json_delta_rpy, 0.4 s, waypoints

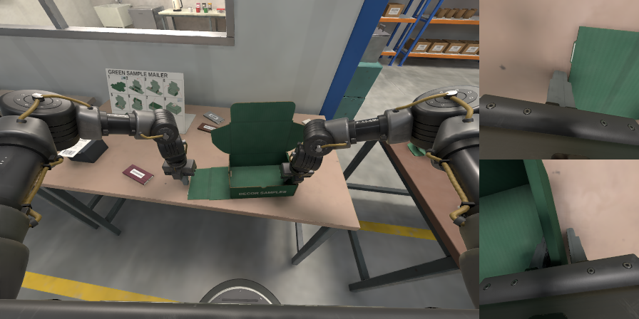R 551 -198 22, 30 1 -95, 6 -100 1, 26. L 533 233 12, 0 0 -100, -3 -100 0, 0. Base. Head 1 48. Camera 125 3 607, 67 1 -74, 2 -100 0

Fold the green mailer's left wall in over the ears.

{"right": {"position": {"x": 3.4, "y": -1.1, "z": -13.4}, "rotation": {"roll": 0.1, "pitch": -2.3, "yaw": 0.0}}, "left": {"position": {"x": 3.7, "y": -14.3, "z": 6.9}, "rotation": {"roll": 0.0, "pitch": 0.0, "yaw": -0.1}}}
